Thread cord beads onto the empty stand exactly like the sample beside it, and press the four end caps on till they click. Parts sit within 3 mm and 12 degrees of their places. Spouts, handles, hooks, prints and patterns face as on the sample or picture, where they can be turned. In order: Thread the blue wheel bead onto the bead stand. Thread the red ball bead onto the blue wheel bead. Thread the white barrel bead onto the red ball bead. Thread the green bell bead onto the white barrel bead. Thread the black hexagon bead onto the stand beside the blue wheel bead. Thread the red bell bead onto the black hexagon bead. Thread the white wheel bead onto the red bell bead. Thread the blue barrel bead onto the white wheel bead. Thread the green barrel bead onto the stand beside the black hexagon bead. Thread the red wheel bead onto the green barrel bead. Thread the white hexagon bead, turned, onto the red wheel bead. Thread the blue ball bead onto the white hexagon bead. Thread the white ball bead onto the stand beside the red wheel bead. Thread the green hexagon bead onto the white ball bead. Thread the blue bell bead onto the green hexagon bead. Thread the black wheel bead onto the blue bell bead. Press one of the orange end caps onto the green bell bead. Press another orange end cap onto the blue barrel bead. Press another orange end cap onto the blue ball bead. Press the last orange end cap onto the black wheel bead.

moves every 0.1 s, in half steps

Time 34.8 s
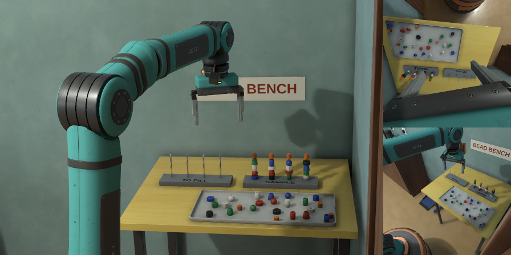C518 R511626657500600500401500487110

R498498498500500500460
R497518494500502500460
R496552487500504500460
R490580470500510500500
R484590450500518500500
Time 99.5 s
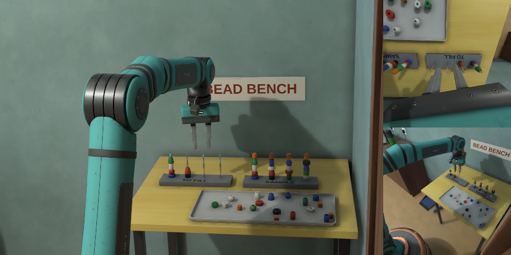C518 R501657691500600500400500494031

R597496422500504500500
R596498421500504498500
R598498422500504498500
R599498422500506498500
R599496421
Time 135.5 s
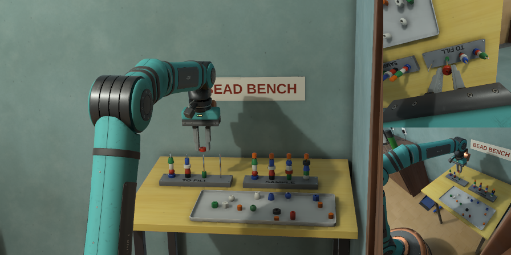C518 R500661699500600500402500518021

hold
R498502498
R498510500
R498516500
R500518498
R499520496
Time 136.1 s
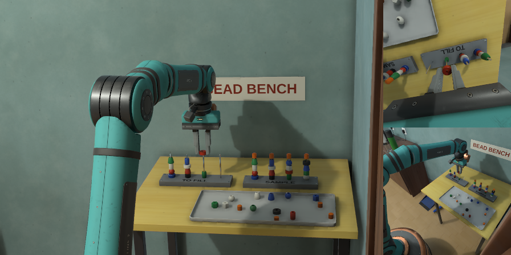C518 R500664700500600500402500518021

R499524496
R498536498
R498544500
R498546498
R498542498
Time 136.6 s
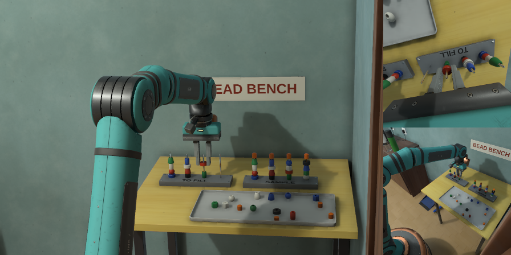C518 R500673699500600500402500518021

R500532498
R500522498
hold
R498502498
hold
hold
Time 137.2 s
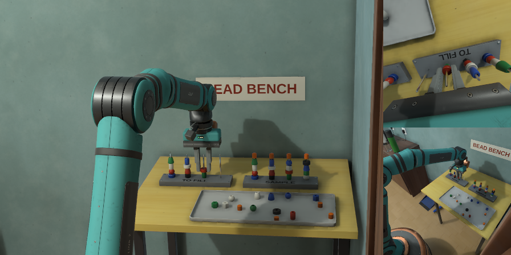C518 R500678699500600500402500518021

R500498498500500500511
hold
hold
R498496498
R498492498
R498486498
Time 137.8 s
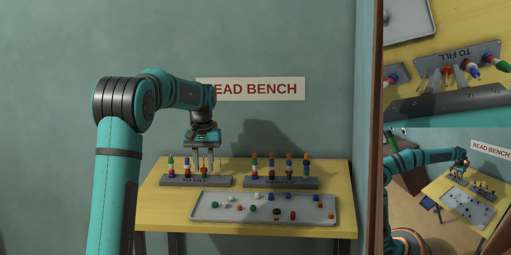C518 R500678699500600500402500518032

R499468496
R500442492
R502420479500508500500
R509408462500520500500
R515418442500530500496
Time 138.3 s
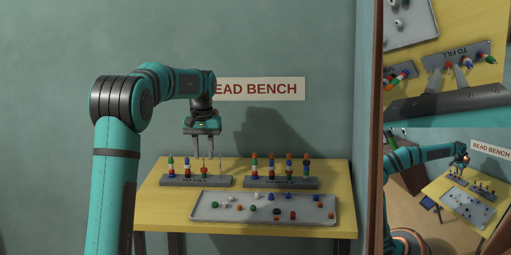C518 R501665696500600500403500523032

R520442427500538500500
R522468418500542500500
R522486415499544498500
R520494414499544498500
R522496415500544500500
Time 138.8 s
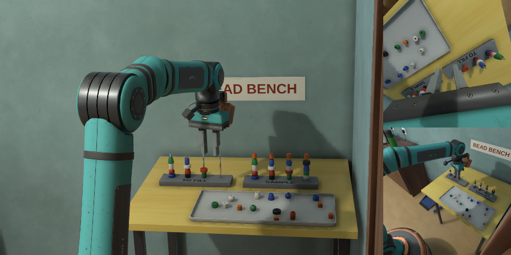C518 R506658678500600500416500554028

R522502415500544500500
R522514416500544500500
R520538416499544498500
R521564417499544499500
R520580425500540500500
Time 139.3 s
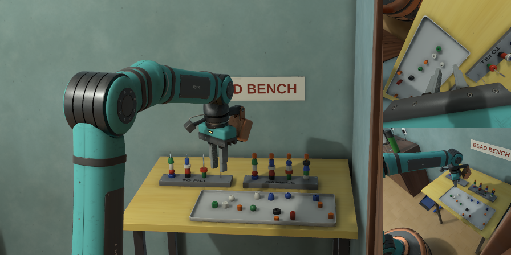C518 R511664659500600500440500580028

R518584436500532500500
R511570454500522500500
R505548475498512499500
R501522489
hold
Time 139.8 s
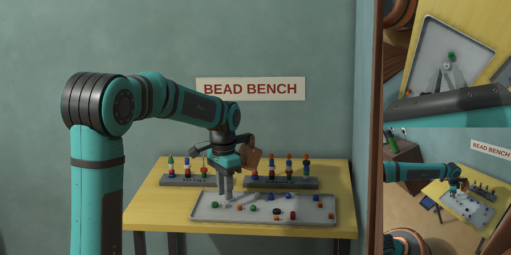C518 R514679650500600500454500589028

hold
hold
R498504499
R496512498502502501500
R497520496
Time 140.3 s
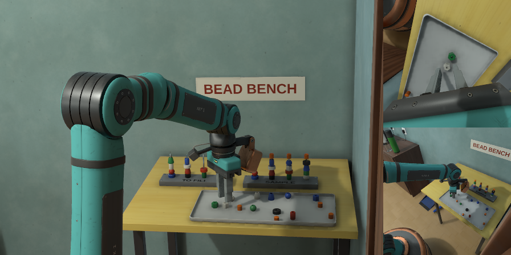C518 R514681650500600500455500589028

R499524497
R499524497
R498520499
R498512499
R498506499
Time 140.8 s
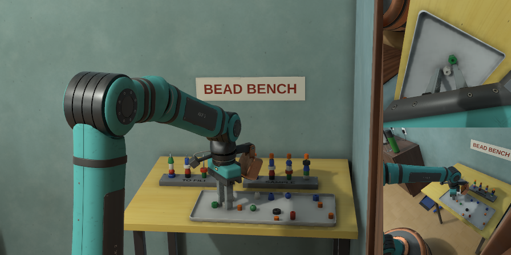C518 R514686650500600500455500589028

hold
hold
R499496497500500500495
hold
R499496497501500498495
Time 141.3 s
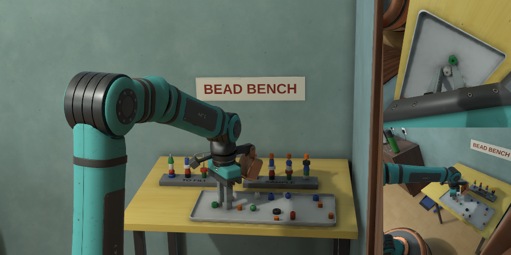C518 R514686650500600500455500589023

hold
R498498499500500500495
hold
hold
hold
R499492497
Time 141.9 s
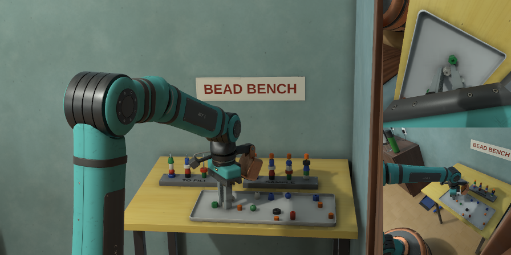C518 R514686650500600500455500589019

R498484499
R497462505501496498500
R493440514501490498500
R489418530500482500500
R483410548500474500500
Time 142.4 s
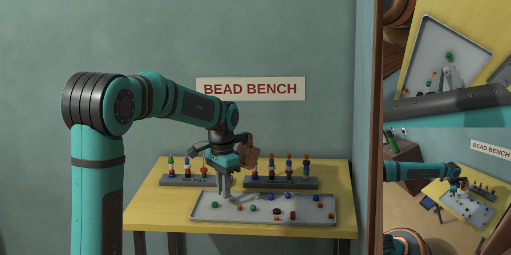C518 R513677653501600500450500587019

R480412562500466500500
R479422570500462500500
R477442572500460500500
R477466575500460500500
R477486574500458500500
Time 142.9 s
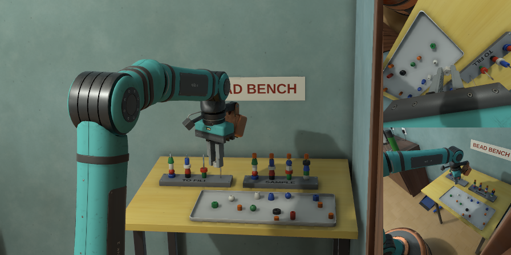C518 R508661669501600500427501568019

R478494573500458500500
R477498573501460502500
R477498572501460502500
R476498573500460500500
R477498573500460500500
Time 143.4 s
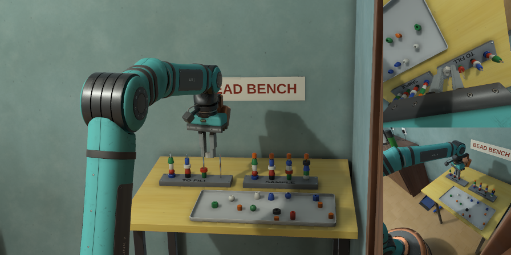C518 R503661686500600500408500540019

R479498566500464500500
R481496558500468500500
R487496539502478499500
R491496523502488500500
hold
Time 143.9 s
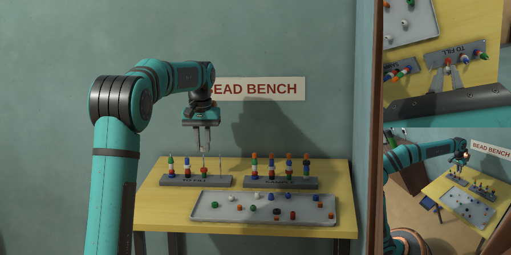C518 R500661699501600500402501519019

hold
hold
R500504500500498500500
R500510500
R500516500
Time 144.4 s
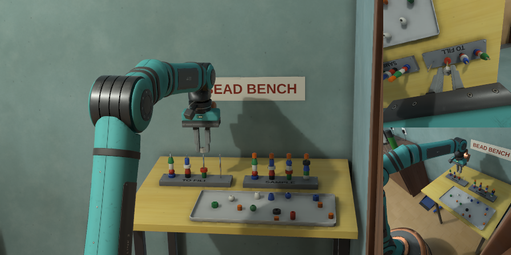C518 R500663699501600500402501518019

R498518498
R498526498
R498534498
R500542498
R500544498
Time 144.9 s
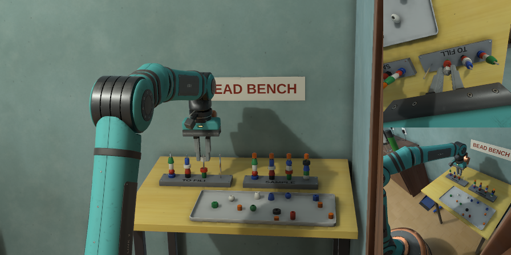C518 R500670699501600500402501518019

R498538498
R498526498
R498512498
hold
hold
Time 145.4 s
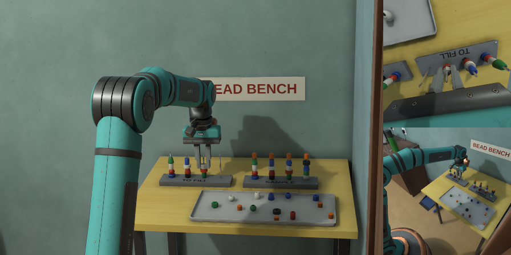C518 R500675699501600500402501518019

hold
R500498498500500500510
R500498498500500500509
hold
hold
R497492496
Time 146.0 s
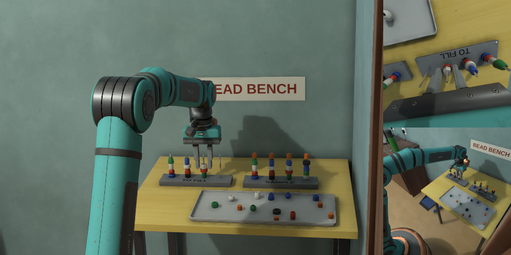C518 R500676699500600500402500518028

R498486498
R498468498
R498446498
R501430496
R507428493502500502500
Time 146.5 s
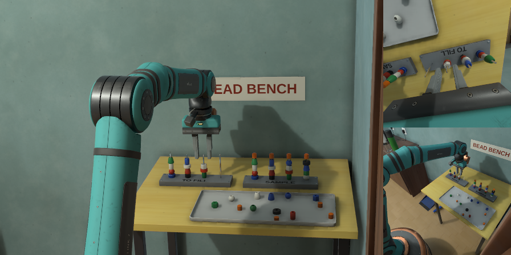C518 R500666699500600500402500518028

R523442482
R547464465506500499500
R570482451508500499500
R589492439510500498500
R598496434510500498500
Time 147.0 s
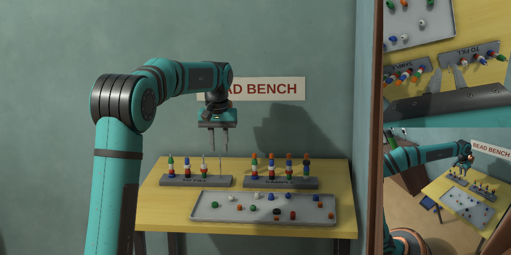C518 R514660690500600505402499518028

R601498431509500496500
R601498431509500496500
R601498429509500496500
R601504431510500498500
R599516431510500498500
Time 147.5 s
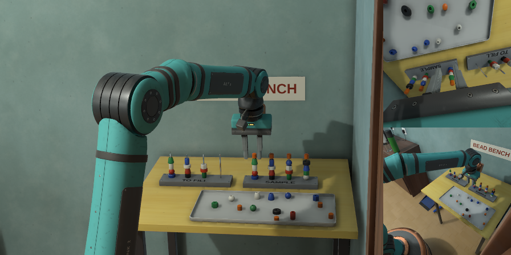C518 R538661674502599513402499518028

R594534434508500497500
R589550439508500497500
R578566447508500497500
R565572456
R545562468504500497500
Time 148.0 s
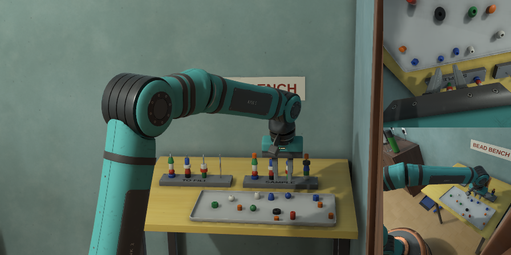C518 R557675662503598519402500518028

R523540480
R508518490
hold
hold
R498498498
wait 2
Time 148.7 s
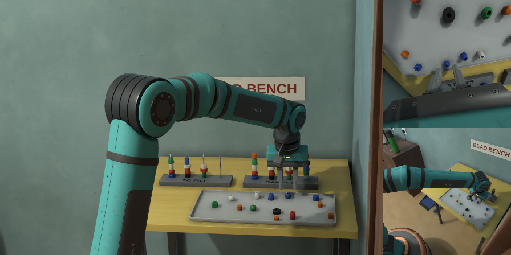C518 R559679660504598519402500518028

R500502498
R500510498502500500500
R500520498
R498524498
R498522498
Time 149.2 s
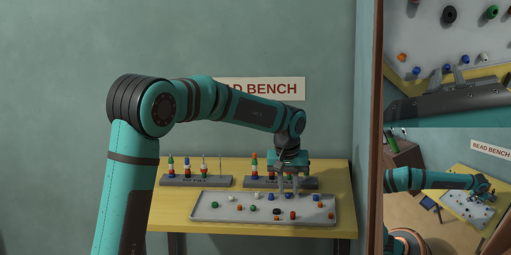C518 R559683660504598520402500518028

R498518498
R498512498
R498506498
hold
R500498498
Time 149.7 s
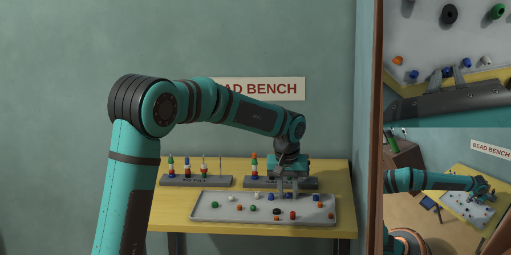C518 R559686660504598520402500518028

R500498498500500500495
hold
R498496498500500500495
hold
R498496498500500500495
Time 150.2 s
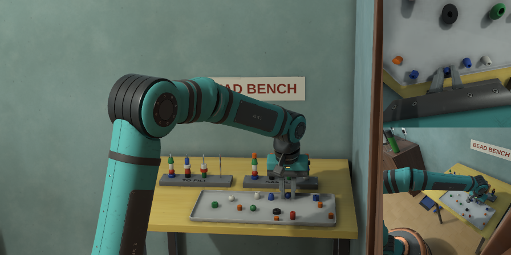C518 R559686660504598520402500518017

R500496498
R500496498500500500495
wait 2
R498490498
R496480501
R487454506
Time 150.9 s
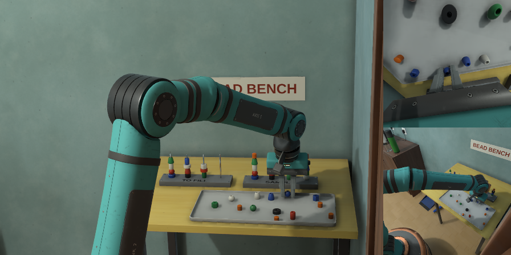C518 R559684661504598520402500518017

R472432515
R450416529
R432412543
R418418551
R409428557
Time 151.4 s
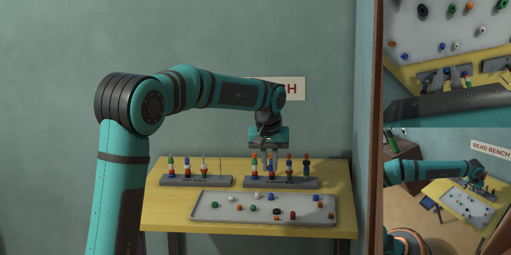C518 R545666669504598519402501518017

R402450562
R396468566
R392486568
R390492569
R390496569
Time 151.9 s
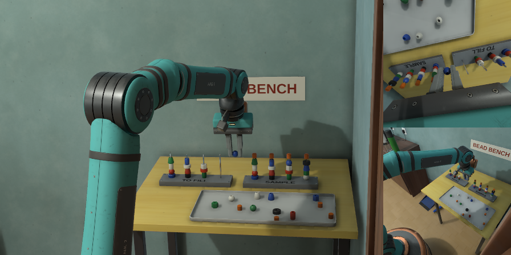C518 R524661684504598519402501518017

R392496568
R398498563
R409498557
R434496540
R462496523
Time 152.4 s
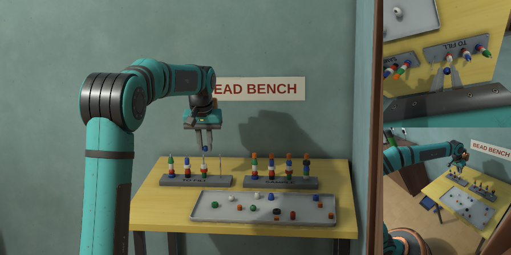C518 R501661699504598519402500518017

R483496507
hold
hold
hold
R498504498
R498510500
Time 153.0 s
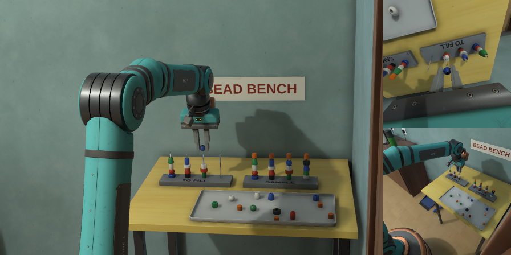C518 R500660699504598520402500518017

R498516500
R500518498
R500518498
R500520498
R498526498
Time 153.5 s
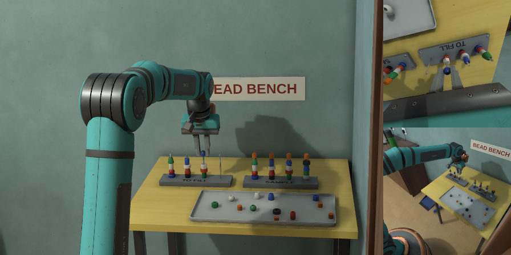C518 R500666699504598520402500518017

R498532498
R497528496
R498520498
hold
hold
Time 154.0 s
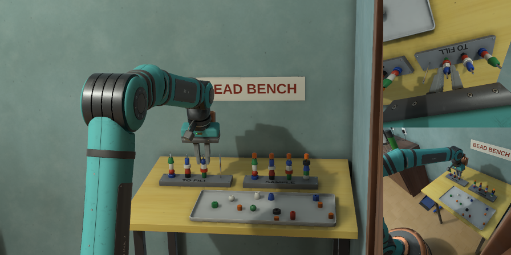C518 R500672699504598520402500518017

R500498498
hold
hold
R498498498500502500510
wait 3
R500492498
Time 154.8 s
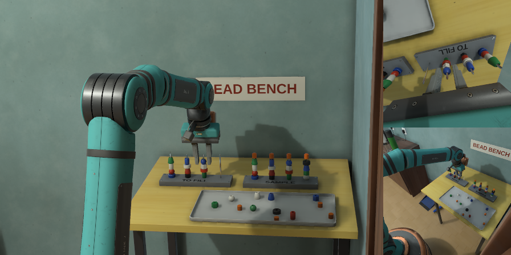C518 R500672700504598520402500518027

R500486498
R499472496
R501454494
R506446480498500500500
R517452460494500501500
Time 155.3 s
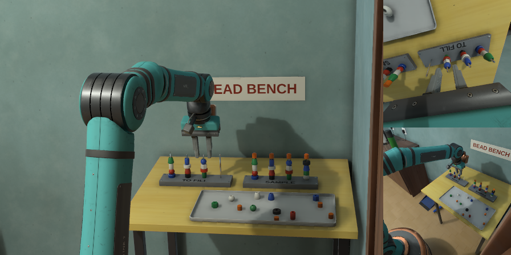C518 R500665698504598519402500518027

R529470436490500502500
R541484413488500502500
R546500398486500503500
R549516391484500503500
R546534396484500503500
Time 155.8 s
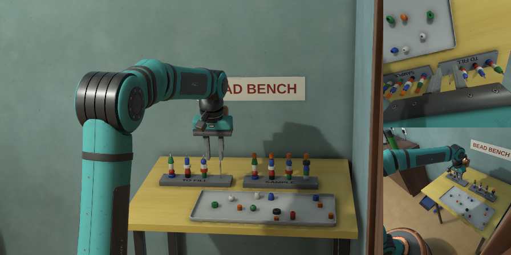C518 R509663679501599510402499518027

R543552402486500503500
R537564416488500500500
R530568431490500500500
R521558451492500500500
R511538471
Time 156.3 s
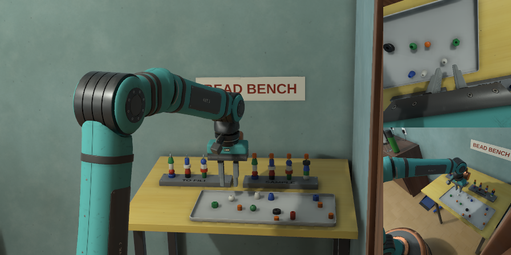C518 R518677661500600501402500518027

R504518487
hold
hold
hold
R500504500
